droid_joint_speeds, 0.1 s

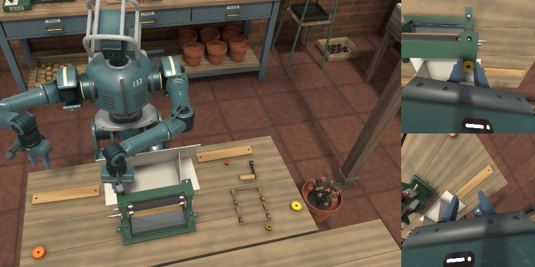R joints 100 71 -75 113 -76 112 77, 375 -330 315, 0 0 -100, -52 -86 0, 46. L joints 97 -2 -88 63 -84 95 -127, 499 -63 243, -2 -1 -100, -21 -98 1, 26. Torso joints 408. Base. Camera 1301 -16 1372, -66 20 -73, 24 97 5

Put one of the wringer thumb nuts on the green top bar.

[0.00, 0.00, 0.00, 0.00, 0.00, 0.00, 0.01, 0.59, -0.04, 0.02, 0.06, 0.02, -0.04, 0.02, -1.82, 0.79, 0.000, 0.000, 0.000, 0.00]
